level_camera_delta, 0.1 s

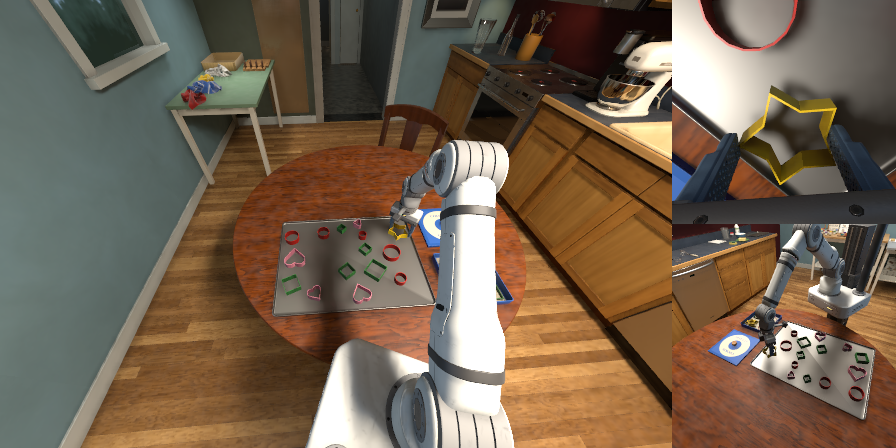R 269 714 600, 1 100 0, -81 0 58, 71. Base. Camera 1517, 0 75 66, 100 0 0

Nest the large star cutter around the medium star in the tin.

R512470493500502500496 B500500500
